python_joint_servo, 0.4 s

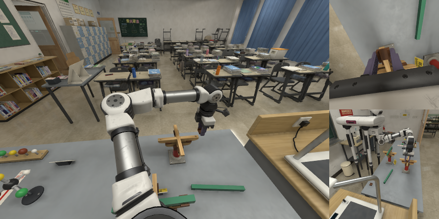R joints -24 108 86 108 72 88 8, 637 -249 244, 0 -1 -100, -100 4 0, 29. Torso joints 675. Base. Camera 256 -9 682, 80 -9 -59, -11 -99 0
arm.servo_j([-0.421, 1.877, 1.498, 1.884, 1.259, 1.535, 0.139])
arm.gripper.move(0.029)
torso.move(0.675)
base.move(0.000, 0.000, 0.000)

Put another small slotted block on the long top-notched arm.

arm.servo_j([-0.463, 1.857, 1.520, 1.904, 1.286, 1.516, 0.142])
arm.gripper.move(0.000)
